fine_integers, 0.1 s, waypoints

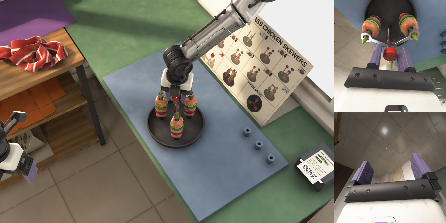R 598 19 396, 0 0 -100, 0 100 0, 94. L 185 373 199, 0 0 -100, 8 100 0, 40. Base. Camera 917 436 1219, -54 -7 -84, -13 99 0
59791,1935,39556,1,-31412,-10,9400,18490,37259,19933,1244,31378,5,4027,0,0,0

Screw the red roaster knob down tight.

59735,1960,39488,1,-31414,-6,9400,18476,37296,19950,-6116,30803,9,4027,-34,25,-10
